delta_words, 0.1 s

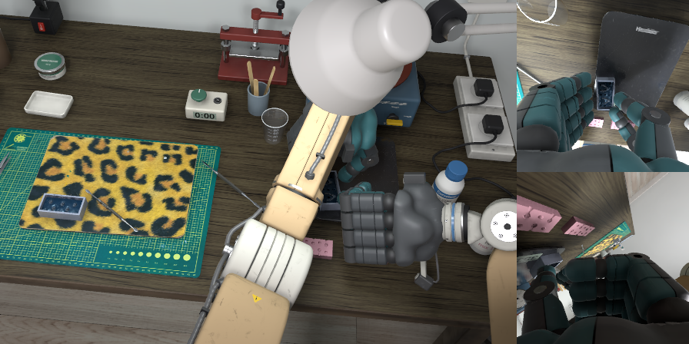R 149 746 471, -90 37 25, -42 -53 -74, 50, tips 0 -105 175, 43 -29 118, 14 -29 118, -14 -29 118, -43 -29 118. L 159 780 593, -1 100 0, 100 1 8, 40, tips 0 35 180, 43 -31 184, 14 -31 184, -14 -31 184, -43 -31 184. Camera 855, 3 80 60, 100 -4 0

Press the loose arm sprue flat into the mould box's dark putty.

R down 1 tipaway 0 open 1t500499499i500500500m500500500r500500500l500500500 L left 8 down 2 away 2 cw 2 open 1t500501500i500500500m500500500r500500500l500500500
